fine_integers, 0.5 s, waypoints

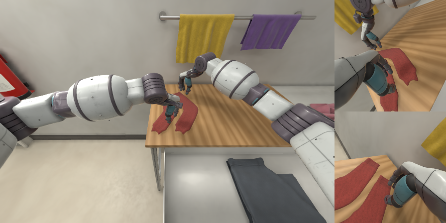R 948 -119 228, 0 0 -100, 87 50 0, 36, tips 21 30 153, 30 86 155, 6 86 155. L 685 -23 231, -1 0 -100, -90 44 1, 36, tips 21 -30 153, 30 -86 155, 6 -86 155. Base. Head 0 42. Camera 236 0 672, 74 0 -67, 0 -100 0
94778,-11862,22821,-15771,-27158,35,3565,2124,2987,15312,2961,8594,15486,577,8590,15490,68463,-2285,23136,16665,-26559,-106,3572,2123,-2994,15325,3004,-8600,15467,582,-8612,15468,0,0,0,1,7340

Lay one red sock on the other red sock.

99034,-8273,20789,-15844,-27212,-8,3568,2141,2980,15309,2958,8601,15484,581,8597,15487,66282,-5863,20912,16655,-26557,-121,3576,2138,-2972,15328,3001,-8606,15465,587,-8590,15463,3,-6,1,-2,7340
